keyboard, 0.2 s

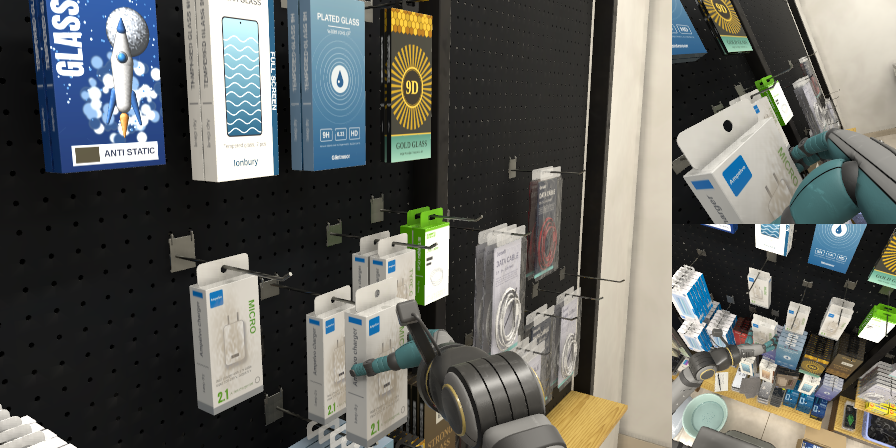R 50 268 652, -71 32 62, 65 -4 76, 72, tips 13 -5 105, 18 80 105, 4 80 106. Camera 1510, 0 18 98, 100 2 0

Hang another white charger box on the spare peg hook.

> a29 r15 s22 x15
